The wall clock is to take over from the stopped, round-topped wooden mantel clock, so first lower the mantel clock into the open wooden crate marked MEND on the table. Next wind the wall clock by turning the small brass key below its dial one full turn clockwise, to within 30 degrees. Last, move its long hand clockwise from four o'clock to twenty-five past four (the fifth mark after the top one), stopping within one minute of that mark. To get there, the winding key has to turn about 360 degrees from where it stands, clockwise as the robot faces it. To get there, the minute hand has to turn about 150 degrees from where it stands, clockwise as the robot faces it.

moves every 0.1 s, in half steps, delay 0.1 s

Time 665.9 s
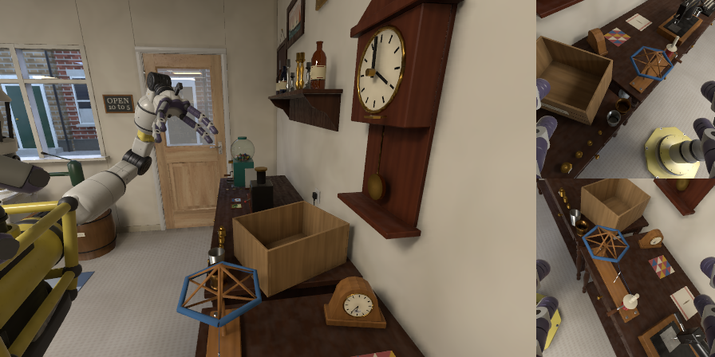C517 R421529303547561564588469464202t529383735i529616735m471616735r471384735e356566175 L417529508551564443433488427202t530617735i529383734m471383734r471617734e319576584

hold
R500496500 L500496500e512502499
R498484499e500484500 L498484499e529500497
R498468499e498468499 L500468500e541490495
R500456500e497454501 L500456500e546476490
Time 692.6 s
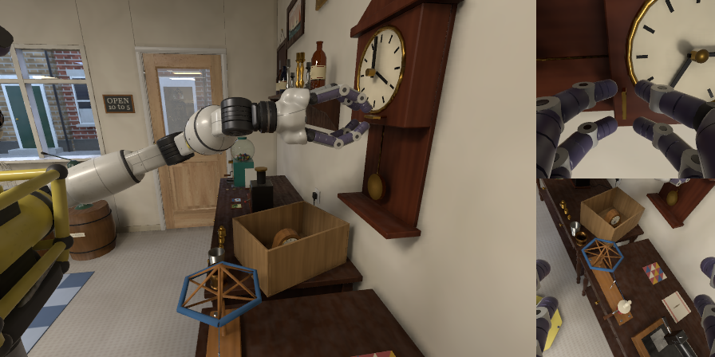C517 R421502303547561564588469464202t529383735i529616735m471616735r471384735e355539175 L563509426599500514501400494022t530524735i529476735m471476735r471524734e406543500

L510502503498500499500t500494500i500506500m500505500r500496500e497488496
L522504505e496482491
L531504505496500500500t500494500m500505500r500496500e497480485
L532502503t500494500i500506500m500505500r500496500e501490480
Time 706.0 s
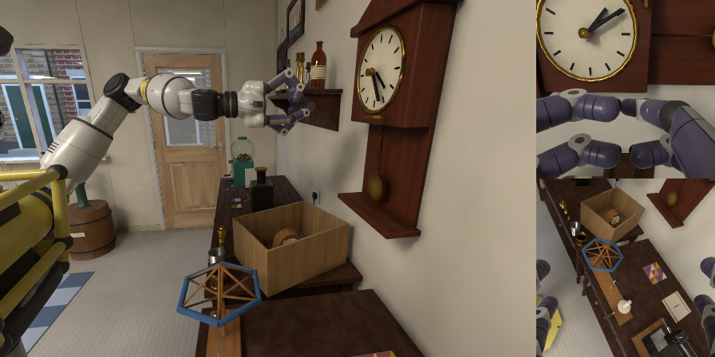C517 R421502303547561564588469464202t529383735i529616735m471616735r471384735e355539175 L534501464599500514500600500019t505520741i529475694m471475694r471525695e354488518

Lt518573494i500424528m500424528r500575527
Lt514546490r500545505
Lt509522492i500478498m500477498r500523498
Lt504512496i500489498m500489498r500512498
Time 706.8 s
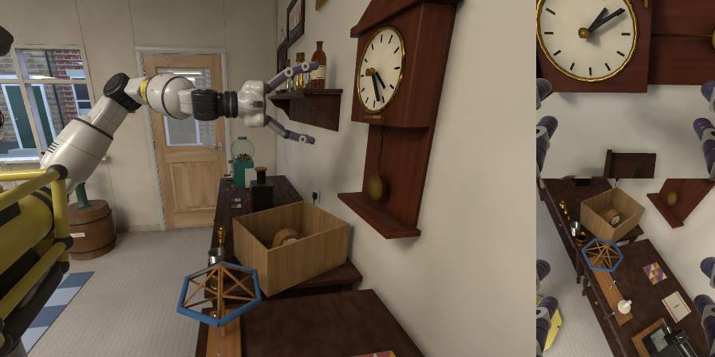C517 R421502303547561564588469464202t529383735i529616735m471616735r471384735e355539175 L534501464599500514500600500202t530617734i529384734m471384735r471617735e354488518

hold
hold
hold
hold
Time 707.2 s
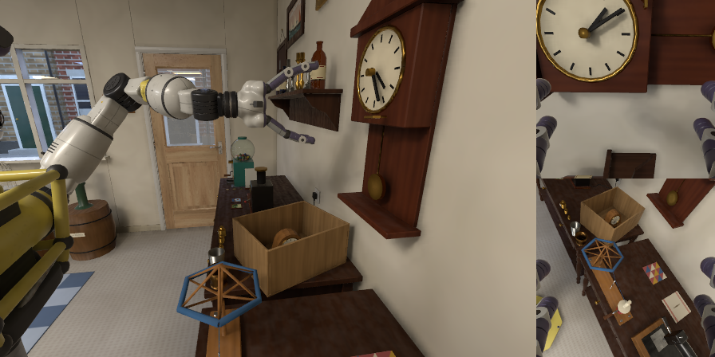C517 R421502303547561564588469464202t529383735i529616735m471616735r471384735e355539175 L534501464599500514500600500202t530617734i529384734m471383735r471617735e354488518

hold
hold
hold
hold
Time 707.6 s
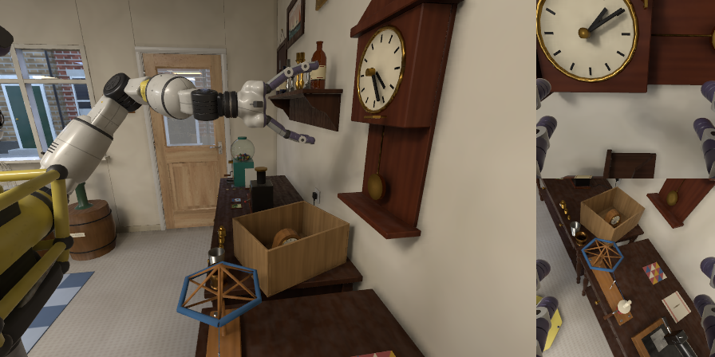C517 R421502303547561564588469464202t529383735i529616735m471616735r471384735e355539175 L534501464599500514500600500202t530617734i529384734m471383735r471617735e354488518

done
